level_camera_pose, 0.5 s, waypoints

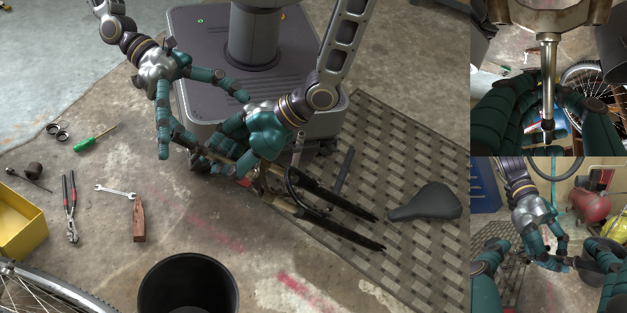R 10 912 905, 75 23 -62, -64 -1 -77, 170, tips 0 -102 232, 37 164 206, 0 95 235, -37 160 211. L 29 1033 848, -63 77 -2, 4 1 -100, 0, tips 0 15 231, 37 -5 232, 0 -8 235, -37 -7 234. Camera 1402, 5 76 65, 100 -7 0
R502728476575523438436499423170t500500500i500500500m500500500r500500500 L507758462437577498504501400000t500500500i500500500m500500500r500500500

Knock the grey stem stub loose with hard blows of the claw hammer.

R502727476576520438436502423144t500515500m500488499r500504496 L508757462436577498505501400000t500484493i500502499m500511496r500512495
